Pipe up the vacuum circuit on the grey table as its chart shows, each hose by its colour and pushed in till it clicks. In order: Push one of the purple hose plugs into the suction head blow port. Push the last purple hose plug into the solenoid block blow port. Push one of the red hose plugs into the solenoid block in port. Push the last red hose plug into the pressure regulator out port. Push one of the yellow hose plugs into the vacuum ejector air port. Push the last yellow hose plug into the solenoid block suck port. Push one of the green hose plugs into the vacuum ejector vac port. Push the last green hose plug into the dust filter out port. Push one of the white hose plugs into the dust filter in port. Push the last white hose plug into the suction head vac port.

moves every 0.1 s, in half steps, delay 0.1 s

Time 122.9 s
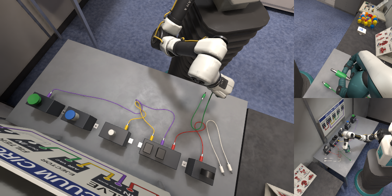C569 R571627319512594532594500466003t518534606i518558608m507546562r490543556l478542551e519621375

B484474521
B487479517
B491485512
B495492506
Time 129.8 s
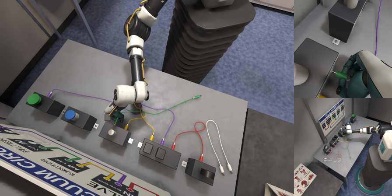C569 R461668288519589458411534532002t517534606i519557608m507546562r490543556l478542551e489611381

Rt502508496i501490494
Rt502510496i502489493
R503496497500502500500t503516491i504483488m500499501r500500501l500500501
R502496493t505524485i506477482
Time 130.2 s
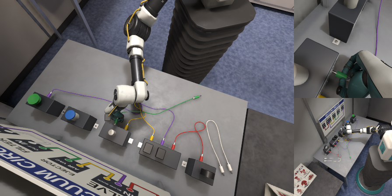C569 R461668288519589458411534531002t517534606i518557608m507546562r490543556l478542551e489611381

R500496489502502499500
R500494487502502499500t505524485i506476482
R500492483500502500500r499500499l501500499
R500494483t504524485
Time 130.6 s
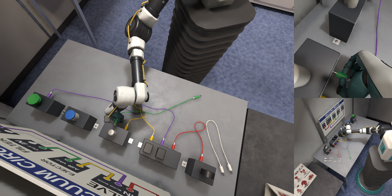C569 R461668287519589458412534533001t518535605i519557608m507545563r490543557l478542552e490611379

R500492481
R498492477
R499492475
R500490470498500501500
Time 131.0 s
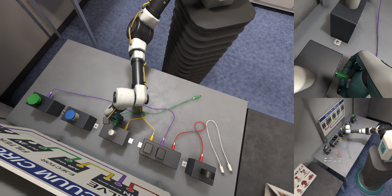C569 R461668286519589459412534534000t516535605i518557608m507545563r489543556l478542551e492611376

R500490470
R502492476
R501492485
R498496494
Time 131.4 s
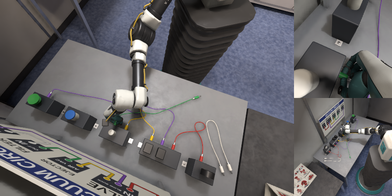C569 R460668285518589459413534535000t515536605i518557608m507545563r489543556l478542551e494612374

R499498503
R503498508
R505498507t505524484
R505496507
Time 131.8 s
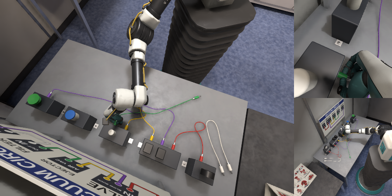C569 R460668285518589458412534534000t517535605i518557608m507545563r489543556l478542551e492611376

R504496505t503522486i505478484m500501499r500501500
Rt504524484i506476482
hold
Rt503519488i504481487
R503496501t501507496i502493496
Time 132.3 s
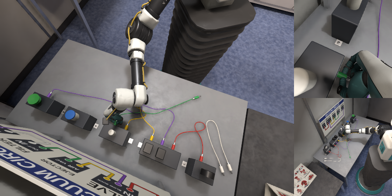C569 R460668285518589458412534534001t517535606i518557608m507546562r490543556l478542551e491611377

R501496497t500499500i500501500
Rt500496501i499503500
Rt500494501i499504499
Rt501492501i499507499m500499505r500498503l500498504
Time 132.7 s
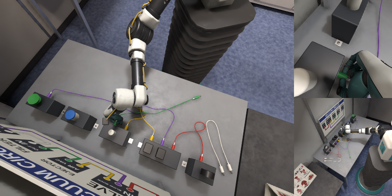C569 R460668285518589458412534534005t516533606i518560609m507546562r490543556l478542551e492611377

R501494502t501496500i499506499m500498507r500499503l500499503
R502480512t501500500i500503500m499500507r500498506l501498506
R504464524500498500500m499500506r500499503l500499503
R524448538501490502500i500499500m500500505r500500502l500500502
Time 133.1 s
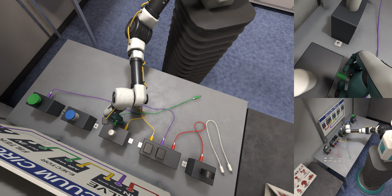C569 R460666286518589458412534534012t517528607i518566608m506544569r490541561l478540555e491611377

R552444543501476504500m500499504r500500502l500500502
R579462542502456506500
R593482535502438506500r500500502
R599496528501428504500r500500502l501500502
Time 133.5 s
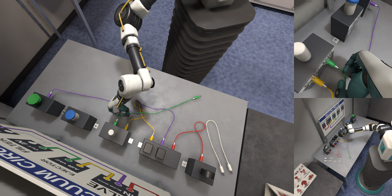C569 R470658294523590463406531516010t518529607i517565608m506543574r490541563l478539558e479604388

R602496525499426503500r500500502
R602498523498426501500
R600496524500424500500r500499501
R600496524500424500500
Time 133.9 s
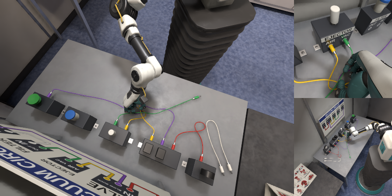C569 R490658300536590477409529470010t518529607i517565608m506543574r490541565l479539559e474599396

R602498523499424498500
R601498521499426498500
R601498521499426498500
R602496519499426498500
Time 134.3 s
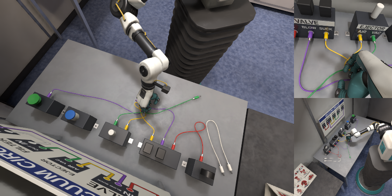C569 R509658305543590498435529429010t518529607i517565608m506543574r490540566l479539559e475600400

R602498519500426500500
R602498519500426500500
R602498519498426501500
R600500518492426501500
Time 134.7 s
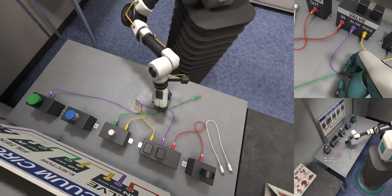C569 R528658311539590519477529407010t518529607i517565608m506543574r490540566l479539559e484612401

R600502517485426499500
R596510519480430497500
R594516520475432494500
R587520518474438492500
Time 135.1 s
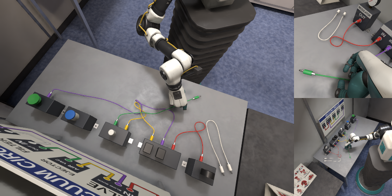C569 R547660315529592526523520405010t518529607i517565608m506543574r490540566l479539559e501624400

R578518517473444490500
R557516511480458490500
R539512507486470490500
R520506503492484494500
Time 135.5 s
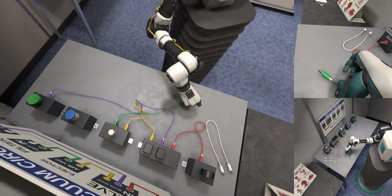C569 R560664318527594521555503416010t518529607i517565608m506543574r490540566l479539559e513630403

R510500503
hold
hold
hold
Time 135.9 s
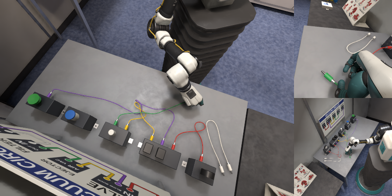C569 R562664318528594520559500419010t518529607i517565608m506543574r490540566l479539559e514631404

R515510507502502499500t500497500i500503500
R529526515502506499500
R537540521
R533542520501506502500
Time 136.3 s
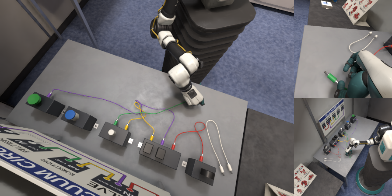C569 R565667320529594520557500418014t518527607i517568608m506544574r490540566l479539559e518632405

R522540513
R511532507
R503524501500502500500
R502516499
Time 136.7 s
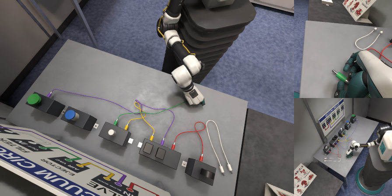C569 R568675322529594520555501417014t518526607i517568608m506544574r490540566l479539559e527634410

R503508501
hold
Rt499499500
hold
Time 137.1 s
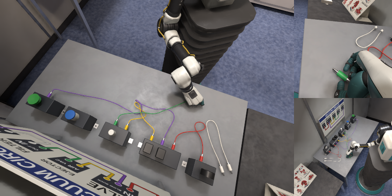C569 R568677322529594519555501416015t518526606i518568608m506544574r490540566l479539559e527634411

Ri499500500
Rt500505500i500495500
hold
Ri501495500
Ri501495500
Rt500501500i500495500
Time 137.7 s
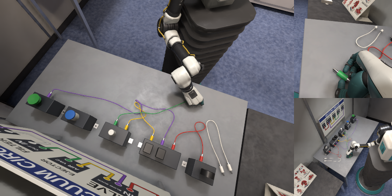C569 R568677322529594520555501416008t517530606i518564608m506543574r490540566l479539559e527634411

Rt500497500i500495500
Ri501495500
Ri501495500
Ri501495500
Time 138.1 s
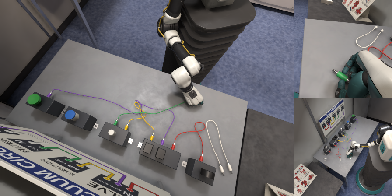C569 R568677322529594519555501416007t517529606i518558608m506543574r490540566l479539559e527634411

Ri500495499
Rt500503499i500498498
Rt501509497i501494496m500500497r500500498l500500498
Rt501513495i502491493r500500497
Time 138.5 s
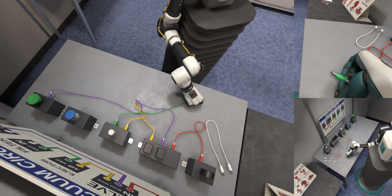C569 R568677322529594520555501416006t517528606i519554608m506543574r490540566l479539559e527634411

R502498499t501508497i502492495m500500497l501500497
R502492499t500502499i501495497m500500497r500500497
R502482499m500500497r500500497l501501498
R502466499i499493496m500500497l500500498
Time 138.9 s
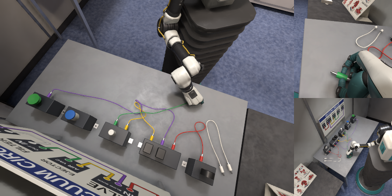C569 R568676322529594520555501416002t518533606i521556608m506544570r490540563l479539557e527634411

R499448498498502501500m500500497r500500497l500500498
R483432495497516497500
R459418493493536492500t500502498i501494497m500500497r500501497l500501498
R439412490491554486500
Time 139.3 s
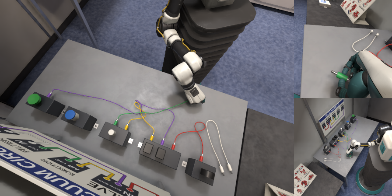C569 R567668322530594517552499414003t518532606i519556608m506544566r490540559l479540554e524634411

R430410489486562486500i501493496m500501497r500501498l500501498
R428412488485566486500t501504497i502492495r500501498l500501498
R427412486481568488500t501505497i502491495
R429414485480566490500t500507496i502490494r500501499l500501499
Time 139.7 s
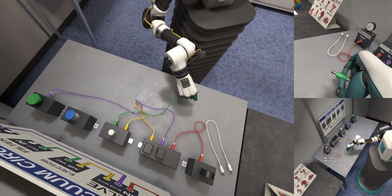C569 R554651319541591496515489402003t518532606i519556608m506544563r490541557l478541552e505626419

R429414485478568493500t500507495i502488493r499502499
R426424484478568497500t500508495i502487492
R423438485479568501500
R416458485480570505500
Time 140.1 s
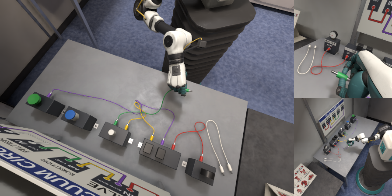C569 R540635315537586466471476407002t518533606i519556608m506545563r490543556l478542551e497620425

R407474484479570507500
R399492485483568512500
R385502488490566519500
R377506489496566518500
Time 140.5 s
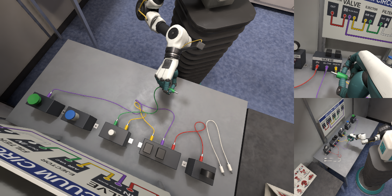C569 R521629311514581443435464433002t517534606i520556608m506545563r490543555l478542551e499621425

R373508490499564520500
R373508490501564521500
R371508491504564522500
R371508491505564515500
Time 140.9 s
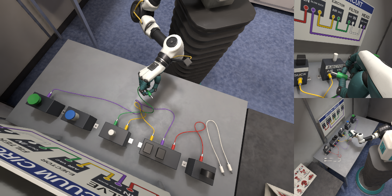C569 R496630309480579443419454464002t517534606i520556608m506545563r490543555l478542551e493619417

R370510491506560504500
R370520491506554487500
R370534493503546471500
R380554496499538460500
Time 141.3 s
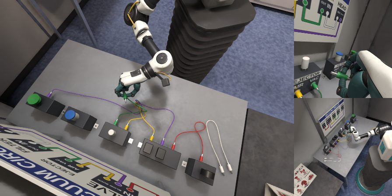C569 R470633307459580457412453496002t517534606i520556608m506545563r490543555l478542551e485612404

R392576500494532453500t502508495
R403590501489528451500
R407596501487526452500
R415592499484522455500
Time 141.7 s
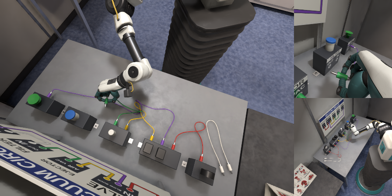C569 R449647306475589462403480517002t517534606i520556608m506545563r490543555l478542551e471594398

R421586499483520459500
R436572499486518467500
R453554500489514476500
R475530501493506486500
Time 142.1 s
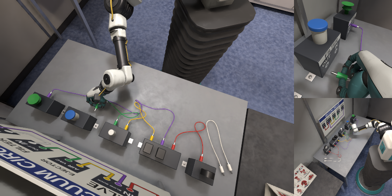C569 R434665305494589455406510532002t517534606i520556608m506545563r490543555l478542551e471594396

R492512501
hold
Rt502504497i500490495
Rt502500498i500494497
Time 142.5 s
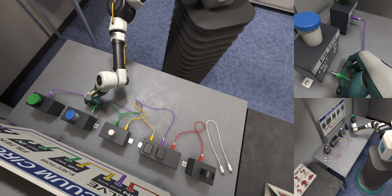C569 R430669305499588452407517534002t517534606i520556608m506545563r490543555l478542551e473597395

hold
R503496501500502500500t500501498
hold
R499494498506498498500
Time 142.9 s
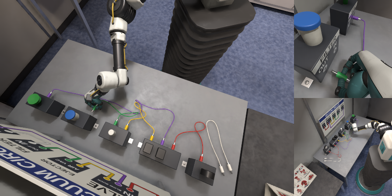C569 R430669305499588452408517534003t519532606i519556608m506545563r490543555l478542551e473597395

R495494493513496495500
R494492489517494494500
R496492489519494493500
R497492491513496495500
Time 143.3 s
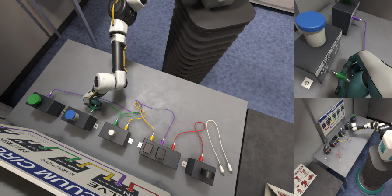C569 R429669304502591458407517534003t519532606i519556608m506545563r490543555l478542551e474598392

R499494490
R499496492
R500496494
R501496496
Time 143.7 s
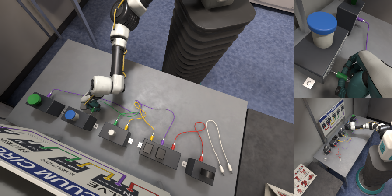C569 R428668302505593464407518533003t519532606i519556608m506545563r489543555l478542551e477600387

R501496496
R498496494
R499496492
hold
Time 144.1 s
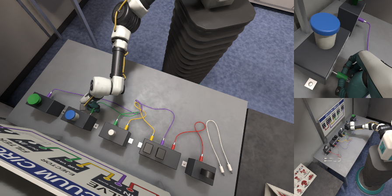C569 R428669301505593464407517533003t519532606i519556608m506545563r490543555l478542551e478601386

Ri501493496
R501494497t500503498i501492495
Rt500505497i501490494
Rt501506497i502489494
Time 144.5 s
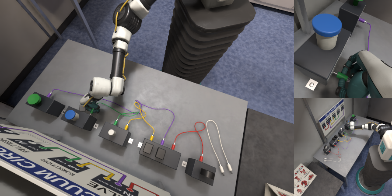C569 R428669301504593464407517533003t518532606i519556608m506545563r490543555l478542551e479601385

Rt501511493i503485490r500500501
R502494495500502500500t503519488i504478483m500500501l501500501
R504492488500502500500t502520487i501476480
R503492486502504499500t504523485i504473479m500501500
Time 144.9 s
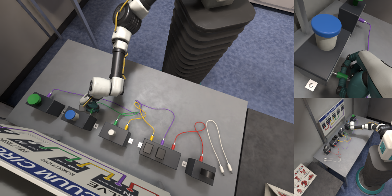C569 R427669301504593464407517534001t517534606i520556608m506545563r490543556l478542551e479601384

R503492484i506474480r500500499l500500499
R501492480m500500499
R501494478
R501492478499500503500
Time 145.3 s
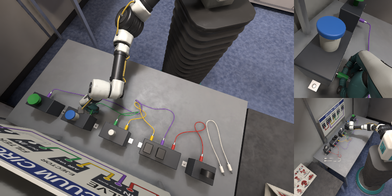C569 R428668299504593465408518536001t517535606i518556608m506545563r490543556l478542551e481603381

R501492474
R501492472
R500492470
R501494474
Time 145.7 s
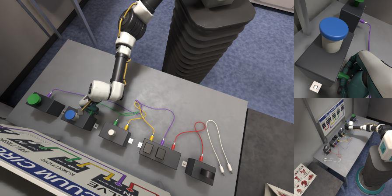C569 R427668298503593465408517537001t516535606i518556608m506545563r490543556l478542551e484604378

R501494480
R499498492
R497500503
R501500508
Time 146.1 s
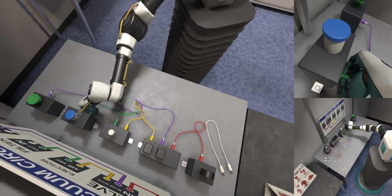C569 R427668297503593464408517537000t516535605i518556608m506545563r490543556l478542551e485604377

R503500508
R502500506
hold
hold
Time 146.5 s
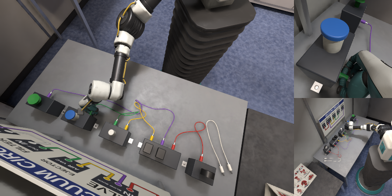C569 R427668298503593464408517535001t517535606i518556608m506545563r490543556l478542551e482603380

R503498501t502515491i504483489
R501498497t500503499i501496499
Rt500498500i500501500
Rt501496501i500503500
